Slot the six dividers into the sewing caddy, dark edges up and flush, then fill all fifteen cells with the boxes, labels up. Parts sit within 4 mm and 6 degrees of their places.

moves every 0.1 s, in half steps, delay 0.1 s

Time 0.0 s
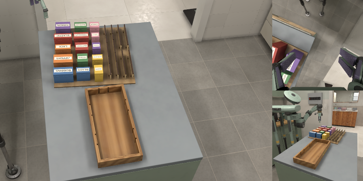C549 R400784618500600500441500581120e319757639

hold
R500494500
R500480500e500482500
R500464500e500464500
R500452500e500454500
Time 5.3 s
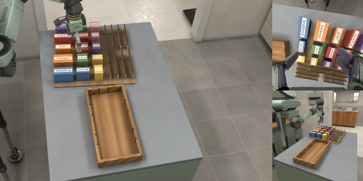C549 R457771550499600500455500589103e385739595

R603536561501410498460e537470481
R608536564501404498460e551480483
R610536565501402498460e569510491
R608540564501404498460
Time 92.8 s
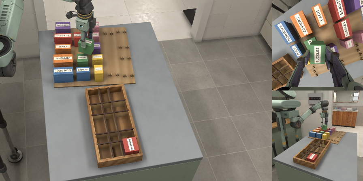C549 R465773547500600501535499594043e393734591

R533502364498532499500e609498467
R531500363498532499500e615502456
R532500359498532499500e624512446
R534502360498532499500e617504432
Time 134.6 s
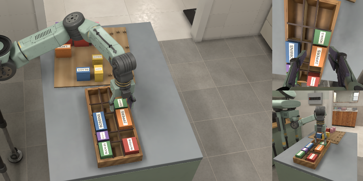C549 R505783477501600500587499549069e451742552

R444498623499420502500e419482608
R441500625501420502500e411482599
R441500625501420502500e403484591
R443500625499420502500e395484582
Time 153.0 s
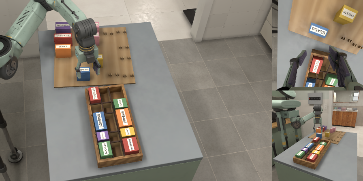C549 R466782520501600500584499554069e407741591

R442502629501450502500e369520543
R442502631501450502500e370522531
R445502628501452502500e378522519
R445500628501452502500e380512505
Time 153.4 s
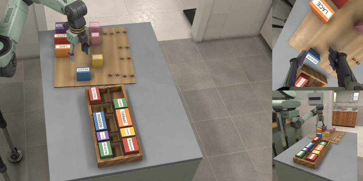C549 R454782547500600499559500581069e379746598

R444500630502450501500e373488486
R442500629502450501500e383486479
R443500625502452501500e406498479
R444502630500450500500e422510482
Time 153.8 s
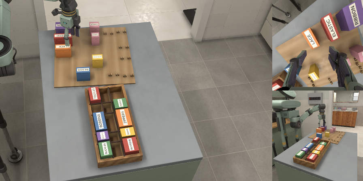C549 R442782575500600500526500596069e355745595

R448502622502452501500e438512484
R452504611502458501500e454510487
R463512585501468502500e467508491
R475518559501478502500e481508494
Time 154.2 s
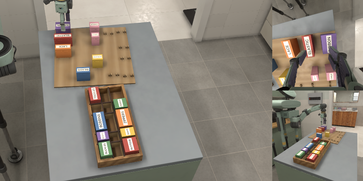C549 R431783599500600499494501600069e344748592

R489516530502488501500e490506497
R497510510
R499506502
hold
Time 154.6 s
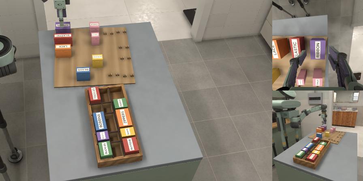C549 R429785605500600500486500599069e343749592

hold
hold
R502508501
R502518501
R502530501
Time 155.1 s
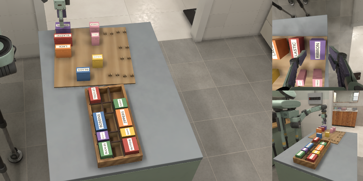C549 R429787605500600500486500599069e343750592

R500536500
R500530500
R500522500
hold
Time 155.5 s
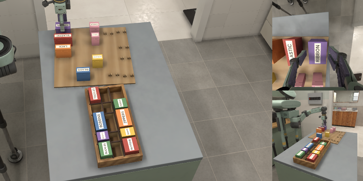C549 R429793605500600500486500599069e342754593

hold
hold
R500500500500500500477
hold
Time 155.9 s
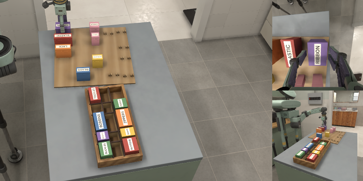C549 R429794605500600500486500599067e342754593

hold
hold
hold
hold
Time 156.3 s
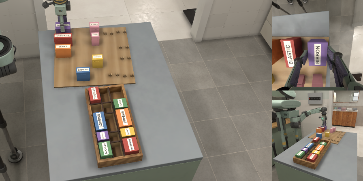C549 R429794605500600500486500599054e342754593

hold
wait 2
R500500500500500500490
hold
hold
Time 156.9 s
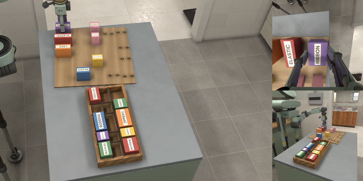C549 R429794605500600500486500599053e342754593

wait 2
R500494500
R500484500e501484496
R500460500
R503440497500502500500
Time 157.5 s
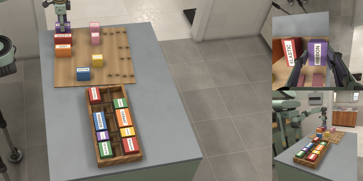C549 R429792605500600500486500599053e342751592

R514428481500508500500
R528426462500516500500e534458499
R549440431500528500500e549458504
R564460408500536500500e566468509
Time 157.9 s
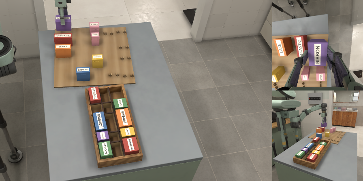C549 R432779601500600500492500600053e346746592

R577482393500542500500e579480514
R580494388500546500500e590484513
R580500388498546499500e597484509
R582502382498548499500e607486506
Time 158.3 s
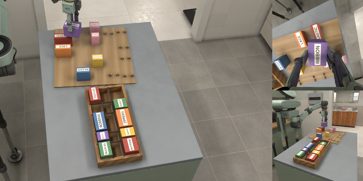C549 R449773577500600501526499597053e368739595

R581502386498546499500e611486498
R579500385498546499500e615488489
R581500384498548499500e621488478
R581500386499546498500e619490470
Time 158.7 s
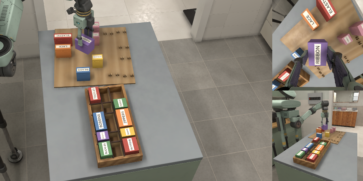C549 R466773552499600500557500582053e393736592

R583500384499546498500e624492459
R580500388501546498500e621496449
R581502384501548498500e620500439
R581504386499546498500e614502431
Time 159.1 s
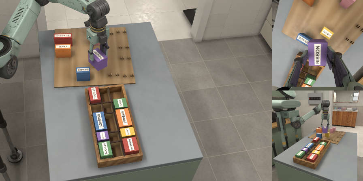C549 R483773528499600500582501558053e419734581

R577512391499544498500e604510428
R572524402499540498500e591518430
R555538424499530498500e567522447
R537542450499520498500
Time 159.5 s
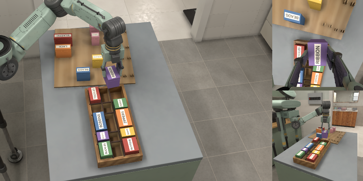C549 R499777505499600500596501530053e439737566

R519532476499510498500
R508518494
R503508503500500500500
R501504502
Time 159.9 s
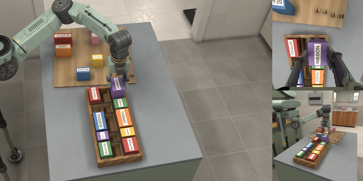C549 R502783500500600500597500523053e442740565

hold
hold
hold
R499502502
R499504502
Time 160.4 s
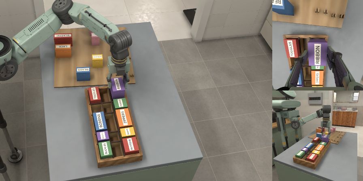C549 R503783500500600500597500523053e442740565

R500510500500502500500
R500516500
R500524500
R500530500
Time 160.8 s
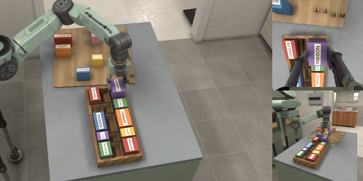C549 R503787501500600500597500522053e442742566

R500534500e500510506
R500532500
R500524500
R500516500
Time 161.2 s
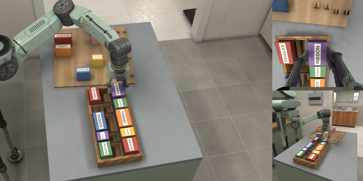C549 R503793500500600500597500522053e443745567

R500508500
hold
hold
R500502500500500500510
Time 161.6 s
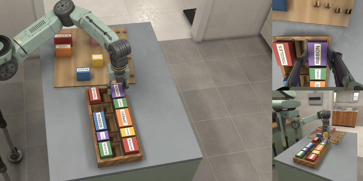C549 R503794501500600500597500522053e443745567

R500502500500500500508
hold
hold
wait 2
R500492500
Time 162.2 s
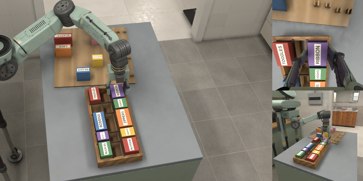C549 R503794501500600500597500522061e443745567

R499484502500498500500
R497466510500496500500
R493450523500492500500e481474507
R485448552500480500500e462470524
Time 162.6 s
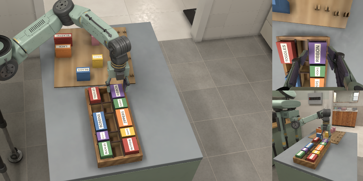C549 R502789502500600500597500524061e442744567

R475460580500468500500e444476542
R466478603500460500500e430486557
R464492619500454500500e417492564
R462498624499452502500e414498561
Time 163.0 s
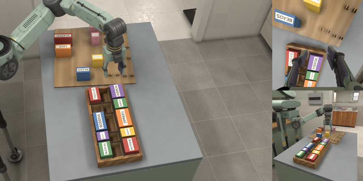C549 R496782523501600500586499551061e426739579

R461500630499450502500e412500554
R461500628501450502500e414500546
R459500628502450501500e416500538
R460500624500452500500e420500531
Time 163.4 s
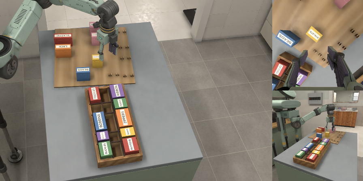C549 R487782551500600500561500579061e407739590

R462500626500452500500e422498524
R462500626501452502500e430500517
R461500630501450502500e435502515
R461500630502450501500e442504513
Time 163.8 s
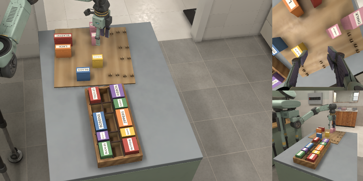C549 R478782578500600499529500596061e391739594

R462502624502452501500e450502507
R464504617500454500500e462502504
R467504607500458500500e470504504
R475510580502470501500e480506505
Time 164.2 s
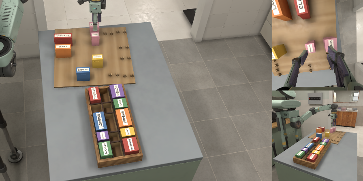C549 R471782601500600499499501600061e384740595

R483516553502480501500
R493516525502490501500
R500512508502496501500
hold
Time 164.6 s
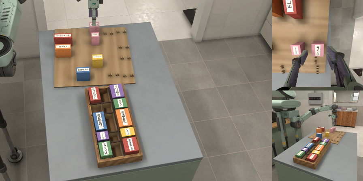C549 R468785611500600500485500599061e381742596

hold
hold
R500508500500500500497
R502518501
R502530501
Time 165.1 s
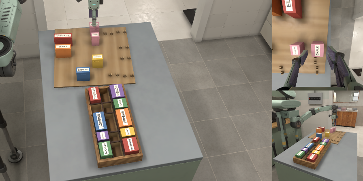C549 R468787611500600500485500599059e381743597

R502536501
R500532500
R500520500e496504501
R500510500
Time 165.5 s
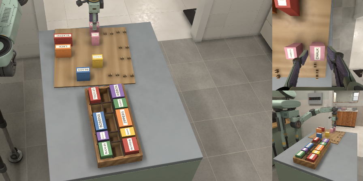C549 R469793611500600500485500599058e380746598

hold
hold
hold
R500500500500500500477
hold
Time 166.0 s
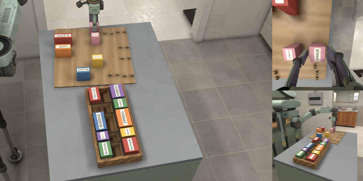C549 R469794611500600500485500599058e380746598

hold
hold
hold
hold
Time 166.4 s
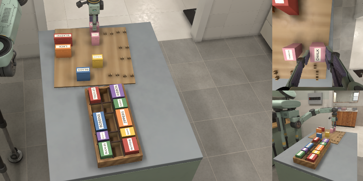C549 R469794611500600500485500599044e380746598

hold
hold
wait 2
R500494500
R500484500
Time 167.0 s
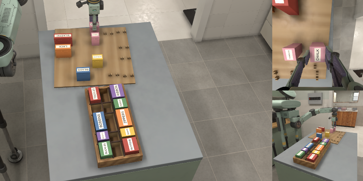C549 R469794611500600500485500599043e380745598

R501462498500502500500
R500442494
R503428476500508500500e508464486
R506428452500516500500e509460484
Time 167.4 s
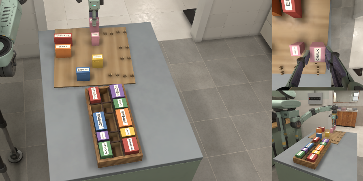C549 R469783609500600500488500599043e381741596

R510440415500526500500e509466484
R511460389500536500500e512478489
R512480372499542502500e517484490
R514492365499544502500e525490493
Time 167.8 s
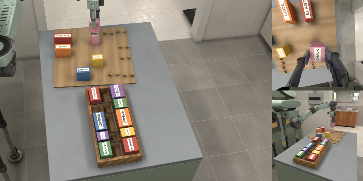C549 R471774587500600501512499599043e384735593

R514500365498542499500e533494493
R515500361498544499500e542494491
R513500362498544501500e553494488
R513500362498544501500
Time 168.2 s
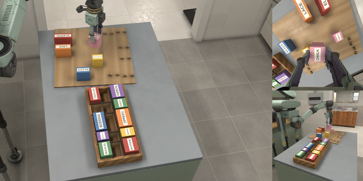C549 R474773558500600501543499590043e393733591

R514500365498544499500e582520488
R514500365498544499500
R514500365498542499500
R514500363500544500500e590490453
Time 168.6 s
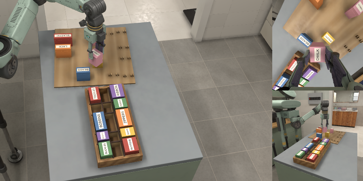C549 R477773529500600500570500572043e411735586

R514500365500544500500e587486444
R513500362498544499500e590488434
R513502367498542499500e598516433
R513504367498542499500e603526423
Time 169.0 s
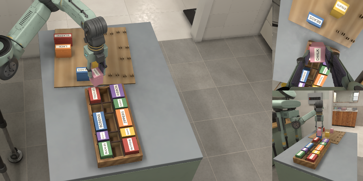C549 R480773500500600501589500546043e431734572

R513514383498536499500e584522426
R509524403498530499500e560512436
R508536438498520499500e536514462
R505540468498512499500
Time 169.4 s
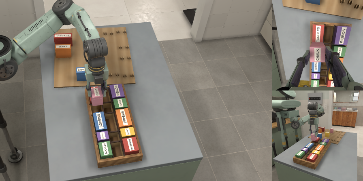C549 R482778479500600501597500525043e445738559

R503532488
R501516498
R500508500
hold
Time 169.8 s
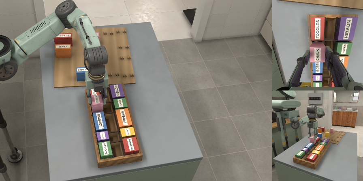C549 R482783477500600500597500523043e447740558

hold
hold
R499502502
R499506504
R499510502
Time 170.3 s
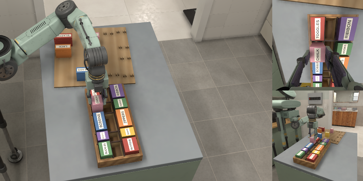C549 R482784478500600500597500523043e447741559

R499516502
R500524500
R500530500
R500532500
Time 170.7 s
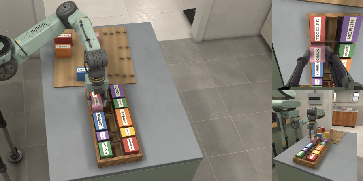C549 R482788478500600500597500523043e447743560

R500532500e501508504
R500526500
R500516500
R500508500
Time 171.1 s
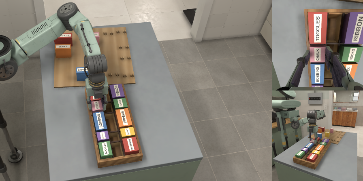C549 R482794478500600500597500523043e448745560

hold
hold
R500502500500500500510
R500502500500500500508
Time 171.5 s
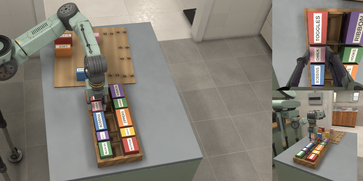C549 R482794478500600500597500523044e448745560

hold
hold
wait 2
R500492500500500500525
R499484502
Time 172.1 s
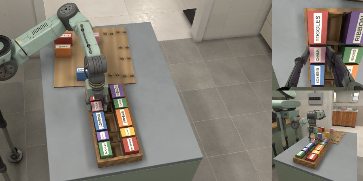C549 R482794478500600500597500523052e448745560

R498468508
R494454521
R483452545500502500500e468482532
R471462571500504500500e451490555
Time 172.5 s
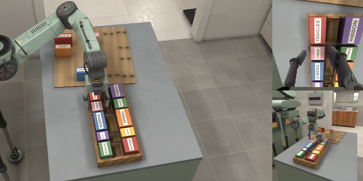C549 R481787481500600500597500523076e444742564

R462476597500506500500e435506575
R457492613500506500500e424520584
R455500620501506502500e414530588
R455500620501506502500e401516578
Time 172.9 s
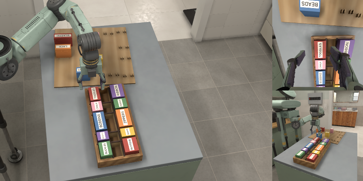C549 R473782502501600499598499519076e428745581

R455502612502506501500e391502567
R459506599502504501500e403510553
R470512577501504502500e421504536
R484518548e443490519
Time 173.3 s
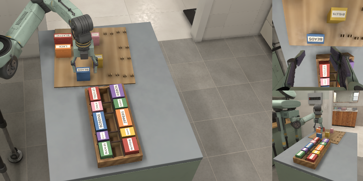C549 R465783522501600500599499516076e411747591

R493516523e466488509
R495510509
R499506502
hold
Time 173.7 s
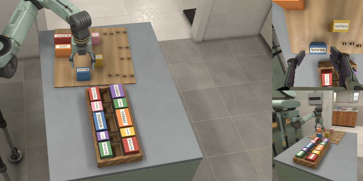C549 R462786529500600500599500514077e403746594

hold
hold
R502508501
R502516501
R500528500
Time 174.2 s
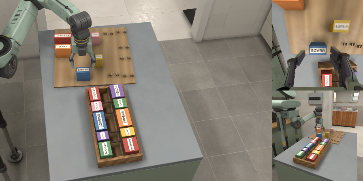C549 R462787529500600500599500514076e403747594

R500536500500502500500
R499532502
R500520500
R500510500
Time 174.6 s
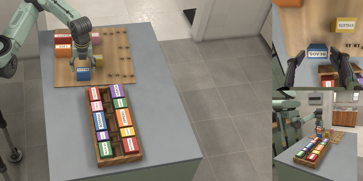C549 R462793529500600500599500513077e404750595

hold
hold
hold
R500500500500500500477
hold
